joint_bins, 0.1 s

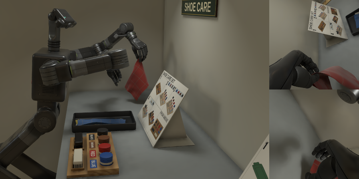R joints 107 -1 -94 104 62 -54 22, 373 211 138, 42 1 -91, 2 100 2, 50, tips 15 14 124, 21 79 125, 4 79 125, -13 80 122, -28 81 110. L joints 96 49 -57 96 93 -84 -17, 523 204 283, 19 8 -98, -48 88 -2, 0, tips 15 -40 124, 21 -55 125, 4 -55 125, -13 -50 122, -27 -52 109. Torso joints 237. Base. Camera 244 -1722 602, 12 96 -25, 99 -13 0

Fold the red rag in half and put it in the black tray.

128 128 128 128 128 128 128 126 128 130 128 128 127 128 128 128 128 128 127 128 128 127 128 128 128 127 129 126 128 132 0 128 128 128 128 128 128 128 128 128 128 128 128 128 128 128 128 128 128 128
